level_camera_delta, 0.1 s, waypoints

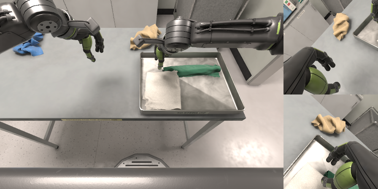R 72 413 417, 0 100 1, -6 -1 100, 35, tips 15 21 125, 24 72 125, 7 72 126, -10 40 66, -21 39 60. L -166 346 390, 1 100 0, -26 0 -97, 35, tips 15 -22 125, 24 -72 126, 6 -72 125, -10 -40 66, -22 -39 59. Base. Head 0 58. Camera 1325, 0 85 53, 100 0 0

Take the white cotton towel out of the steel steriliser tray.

R481535505500498500500m500501499r500500500l500500500 L500500500501500500500t500500500i500500500m500500500r500501500l501499499 B500500500 E497499
